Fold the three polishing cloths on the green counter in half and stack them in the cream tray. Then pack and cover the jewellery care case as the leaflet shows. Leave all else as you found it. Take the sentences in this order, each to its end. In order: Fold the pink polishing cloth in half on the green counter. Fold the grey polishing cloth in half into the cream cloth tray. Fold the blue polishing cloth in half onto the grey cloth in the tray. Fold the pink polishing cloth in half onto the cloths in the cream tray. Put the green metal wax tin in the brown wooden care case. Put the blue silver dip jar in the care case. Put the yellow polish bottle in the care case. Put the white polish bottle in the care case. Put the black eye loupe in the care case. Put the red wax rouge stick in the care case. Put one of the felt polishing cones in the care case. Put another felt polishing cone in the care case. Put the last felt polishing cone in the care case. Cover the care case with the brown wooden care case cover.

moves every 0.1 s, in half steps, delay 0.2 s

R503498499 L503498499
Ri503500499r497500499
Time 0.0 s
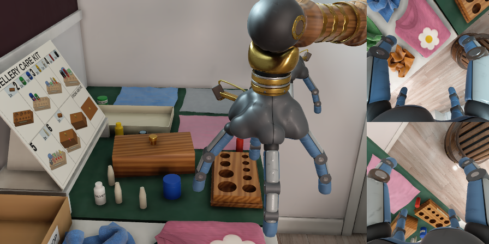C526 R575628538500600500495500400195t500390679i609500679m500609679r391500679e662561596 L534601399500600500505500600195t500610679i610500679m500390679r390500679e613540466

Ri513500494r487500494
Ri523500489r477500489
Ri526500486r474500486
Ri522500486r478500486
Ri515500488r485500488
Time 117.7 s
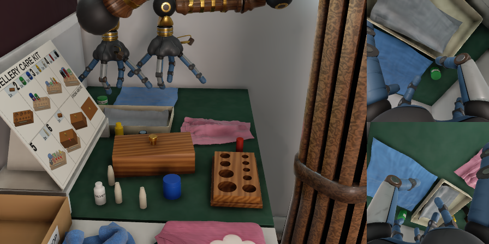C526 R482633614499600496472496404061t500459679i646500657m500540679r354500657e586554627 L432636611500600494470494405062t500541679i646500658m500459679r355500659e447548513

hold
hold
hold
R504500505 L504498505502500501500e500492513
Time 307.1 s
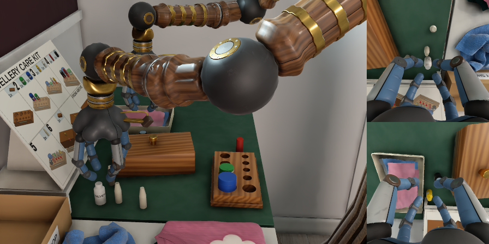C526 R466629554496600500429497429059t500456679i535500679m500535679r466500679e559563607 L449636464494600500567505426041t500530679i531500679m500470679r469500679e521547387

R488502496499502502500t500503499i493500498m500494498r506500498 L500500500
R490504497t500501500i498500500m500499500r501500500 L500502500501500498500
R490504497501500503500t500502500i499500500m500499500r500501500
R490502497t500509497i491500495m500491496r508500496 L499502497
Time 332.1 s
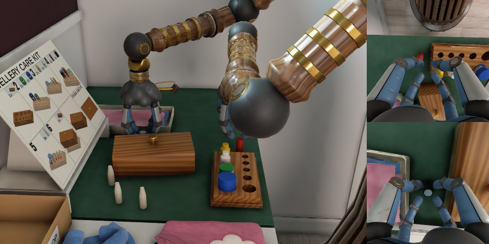C526 R465650543500600500436500423047t500467679i533500679m500533679r467500678e551563600 L540637520500600500567500426037t500528679i528500679m500472679r472501679e534572416

L511512514
R502500496 L507506508
L505502503
hold
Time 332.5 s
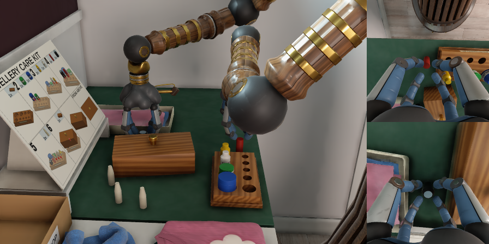C526 R465651543500600500436500423047t500467679i533500679m500533679r467500678e551564600 L542641525500600500567500426037t500528679i528500679m500472679r472501679e535573421

R503498499
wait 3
L502500496
hold
L502498496
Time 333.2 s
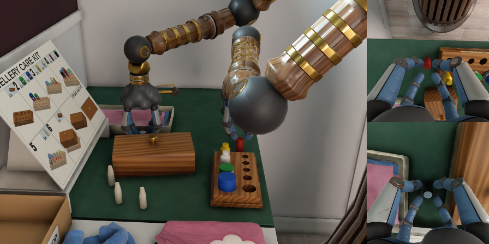C526 R465652543500600500436500423047t500467679i533500679m500533679r467500678e551564599 L542641525500600500567500426037t500528679i528500679m500472679r472501679e535574422

hold
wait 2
Rt500505500i495500500m500495500r504500500 L501502498
L501504498
Rm500495500 L503508499
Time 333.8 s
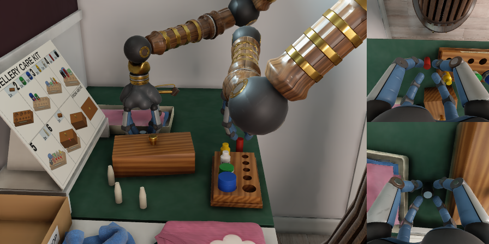C526 R465652543500600500436500423047t500467679i533500679m500533679r467500678e551564599 L542641525500600500567500426037t500528679i528500679m500472679r472501679e535574421

Rt500505500i495500500m500494500r504500500 L503512499
Ri495500500m500495500r504500500 L501514498
Rt500505500i495500500m500494499r504500500 L501514498
Rt500500501i495500500m500494499r504500500 L501514498
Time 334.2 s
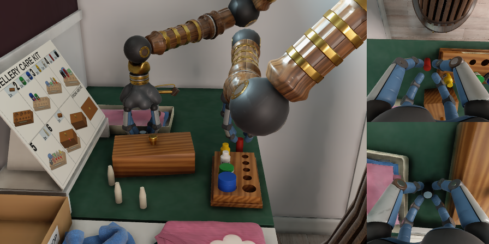C526 R465652543500600500436500423034t500473679i528500679m500527679r472500679e551564599 L543644525500600500567500426037t500528679i528500679m500472679r472501679e536574421

Rt500499500i499500500m500499500r504500501 L501514498500502500500
Ri500500499r501500500 L501512498
Rt500507497i492500496m500492496r506500497 L503512499
Rt500511495i485500493m500485493r512500493 L503510499
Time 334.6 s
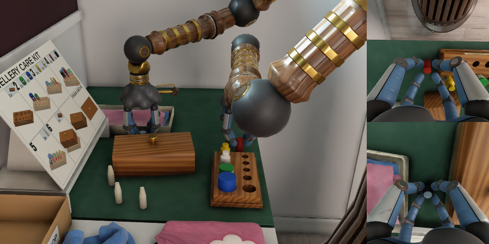C526 R465652543500600500436500423031t500474680i525500680m500525680r474500679e551564600 L542647525500600500567500426037t500528679i528500679m500472679r472501679e537575421

Rm500486493 L501504498
L501500498
Ri487500494
hold
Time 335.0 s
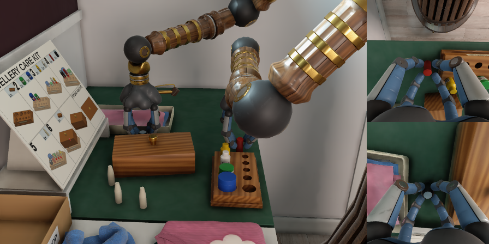C526 R465652543500600500436500423028t500476679i524500679m500523679r476500678e551564599 L542649525500600500567500425037t500528679i528500679m500472679r472501679e537575422

hold
Lt500495500i494500500m500506500r505499500
hold
Lt500495500i493500499m500506499r506500499
Lt500495500i493500499m500507499r506500499
Lt500495500i494500500r505500500
Lt500495500i495500500m500505500r504500500
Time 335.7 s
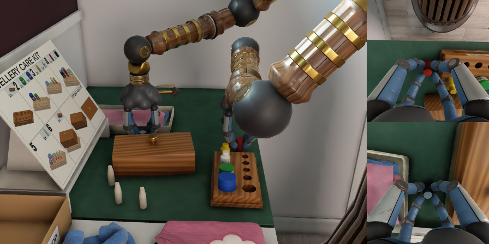C526 R465652543500600500436500423028t500476679i524500679m500523679r476500678e551564599 L542649525500600500567500425028t500524679i524500680m500476679r476500679e537575422

Lt500495500i499500500m500502500r505500500
Lt500497498i494500496m500505497r505500497
Lt500493495i487500492m500512493r511500493
Lt500490493i483500490m500516490r515500490
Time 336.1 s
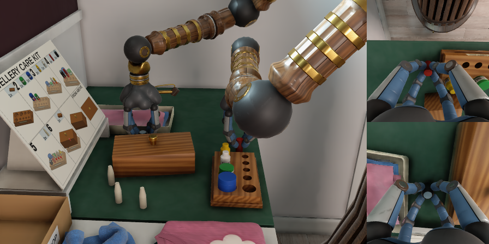C526 R465652543500600500436500423028t500476679i524500679m500523679r476500678e551564599 L542649525500600500567500425018t500519680i519500680m500480680r481500680e537575422

Lt500492495i487500493m500512493r512500493
Lt500493496m501511494r511500494
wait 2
Rr510501495 L501492498
L501484498
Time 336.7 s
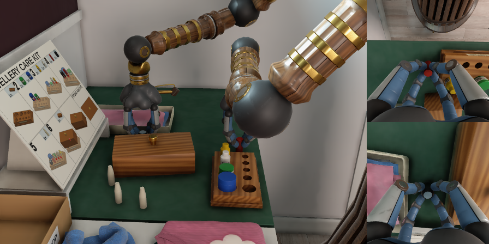C526 R465652543500600500436500423028t500476679i524500679m500523679r476500678e551564599 L542649525500600500567500425016t500518678i517500678m500482678r481500678e537576422

L501472498
L501462498e486486502
R503492499 L503458499e484484501
R503486499 L502462496
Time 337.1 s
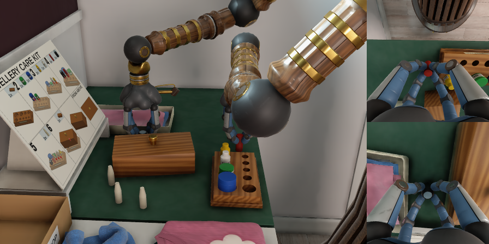C526 R465652543500600500436500423028t500476679i524500679m500523679r476500678e551564599 L542645525500600500567500425016t500518678i517500678m500482678r481500678e537575421

R501474498 L504470484
R501464498 L504476471500498500500
R502458496 L505482455
R504456497e490482511 L504488444
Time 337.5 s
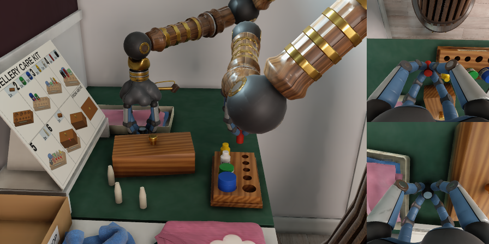C526 R465649543500600500436500423028t500476679i524500679m500523679r476500678e551563600 L542638524500600500567500425016t500518678i517500678m500482678r481500678e534573421

R504456497 L503492443t500492496m501512494r512499494
R504458497 L502496445t500491495i485500492m501514493r514499493e502494449
R513462496500502500500 L502498447t500490495m501515492r515499492e501492451
R526462493 L502498449i484500491m501516491e505492451
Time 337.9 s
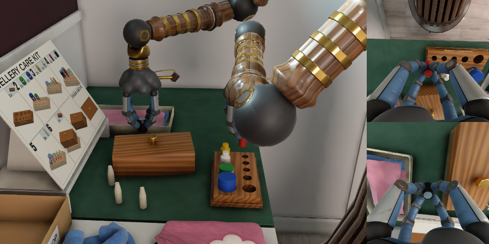C526 R465639543500600500436500423028t500476679i524500679m500523679r476500678e551560603 L543635512500600501567501426016t500518678i518500678m500482678r481500678e536573410

R536468492500504500500t500510496i486500493m501486493r511501495 L500498448t500489494i483500491r516499491e508492450
R541476490 L501500446e509490448
R539484489501504498500t500511495i484500492m501484492r513501494 L501500446e508490450
R539490489501504498500t500510495i486500493m501486493r511501495 L498500447e508488450
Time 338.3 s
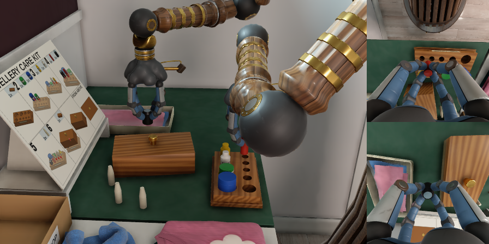C526 R471631542499600500434499425028t500476679i524500679m500523679r476500678e553559606 L543635501500600501567501426016t500518678i517501678m500482678r482500678e537571398

R541494490500504500500t499509495r510501495 L499500450e507486452
R543494491500504500500 L501500451
R546494490 L501500454
R546496490501502498500 L501502458
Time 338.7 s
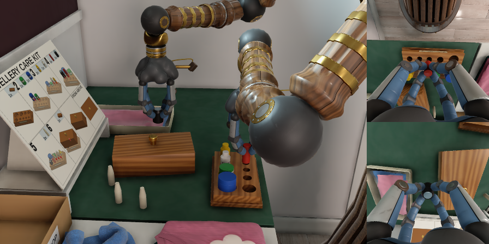C526 R480630540499600500432499427028t500476679i524500679m500524679r476500678e558562608 L542635490500600501567501426016t500518678i517500678m500482678r482500678e540569387

R543498491501504498500 L500508466
R539498491 L499516472
R526498493 L500516482
R518498496 L501512489
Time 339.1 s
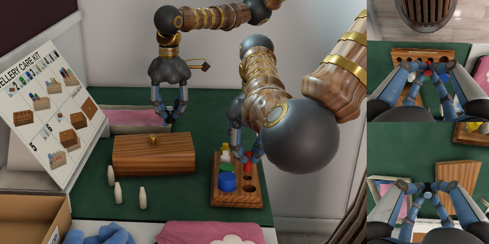C526 R489629538499600500430500428028t500476679i524500679m500524679r476500678e564565610 L542637481500600500567500426016t500518678i517500678m500482678r482500678e542566378

hold
hold
hold
L502500501
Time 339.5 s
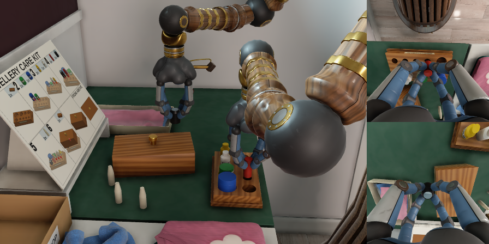C526 R492629537500600500430500428028t500476679i524500679m500524679r476500678e566566610 L542639479500600500567500426016t500518678i517500678m500482678r482500678e543566375

L503502504
L503504504
L502506501
L503506499
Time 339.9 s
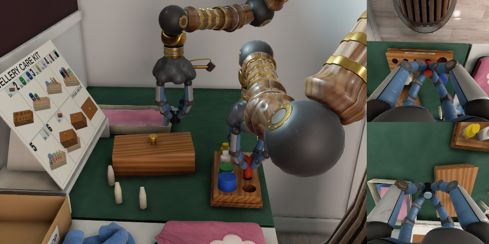C526 R492629537500600500430500428028t500476679i524500679m500524679r476500678e566566610 L542639480500600500567500426016t500518678i517500678m500482678r482500678e543566376

L503506499
L503506499
L503506499
L503506499
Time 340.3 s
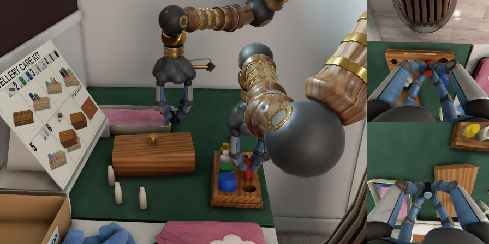C526 R492629537500600500430500428028t500476679i524500679m500524679r476500678e566566610 L542641480500600500567500426016t500518678i517500678m500482678r482500678e543567376

L503506499
L503506499
L501506498
L501506498
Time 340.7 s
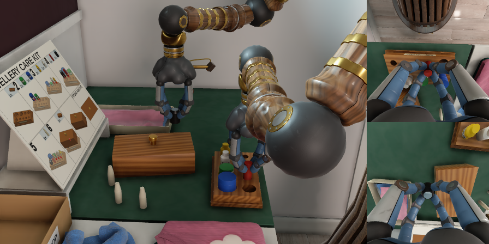C526 R492629537500600500430500428028t500476679i524500679m500524679r476500678e566566610 L542643480500600500567500426016t500518678i517500678m500482678r482500678e544567376

L501506498
L501506498
L503506499
L503506499
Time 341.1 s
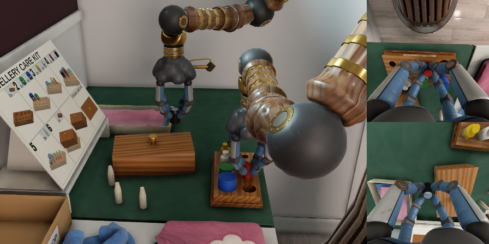C526 R492629537500600500430500428028t500476679i524500679m500524679r476500678e566566610 L542644480500600500567500426016t500518678i517500678m500482678r482500678e544567376

L501506498i483499490m500517490r516500491
L501504498
hold
hold
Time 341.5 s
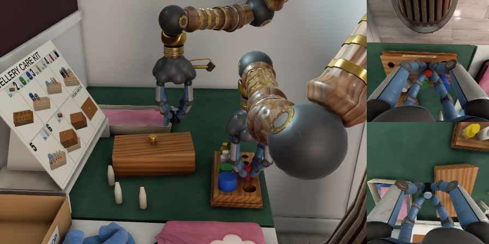C526 R492629537500600500430500428028t500476679i524500679m500524679r476500678e566566610 L542646480500600500567500426016t500518678i517500678m500482678r482500678e544568376

Lt500495497i491500496m500509496r508500496
Lt500501500i499500500m500501500r501500500
Li501500500m500499500r499500500
Lt500501500i502500500m500498500r499500500
L503502499t500502499i502500499m500498499r498500499
Rt499509496r509502496 Lt500503500i503500500m500497500r497500500
Lt500505500i506500500m500495500r494500500
Lt500504501r496500501
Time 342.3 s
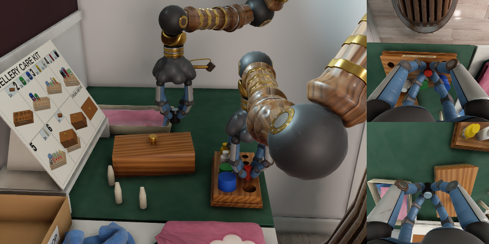C526 R492629537500600500430500428028t500476679i524500679m500524679r476500678e566566610 L542646480500600500567500426020t500520678i520500679m499480678r479500678e545568376

Lr496500500
Lr496499501
Lr496499501
Lr496499502
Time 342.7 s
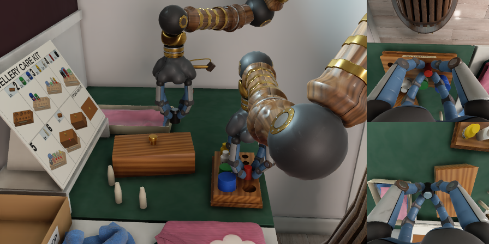C526 R492629537500600500430500428028t500476679i524500679m500524679r476500679e566566610 L542646480500600500567500426030t500525679i525500679m499475678r476501678e545568376

Lm501499500r496499502
Lr495499502
hold
L501494498r495498502
L501484498
Rt499509495 L501470498
R504498497t499509495 L501456498r502501499
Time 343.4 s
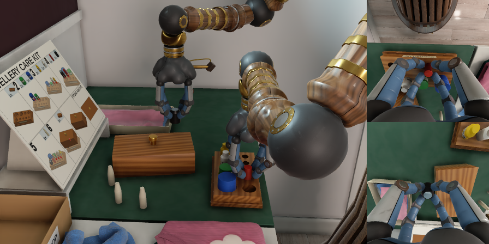C526 R492629537500600500430500428028t500476679i524500679m500524679r476500679e566566610 L542646480500600500567500426031t500525679i525500679m500474678r475501678e544568376

Rt499509495 L496456495r503501499
Rt499509496 L488468489
L471482478
L453488465501498498500r501500500
